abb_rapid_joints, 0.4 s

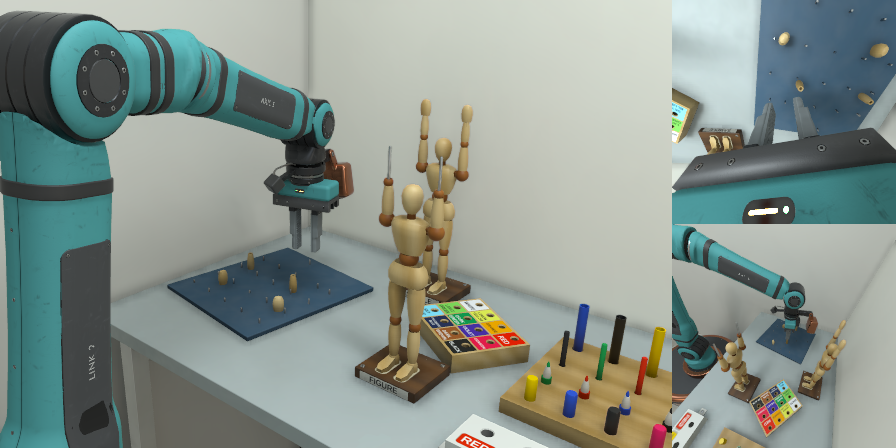R joints -16 2 108 -1 71 -1, 636 166 116, 0 -1 -100, -29 96 -1, 27. Camera -200 -627 577, 71 61 -34, 66 -75 2
MoveAbsJ [-16.3,2.0,107.6,-0.5,70.6,-0.6], vmax, fine, tool0;
g_MoveTo 26.9;

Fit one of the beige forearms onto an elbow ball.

MoveAbsJ [-18.9,3.6,110.9,0.1,65.3,4.0], vmax, fine, tool0;
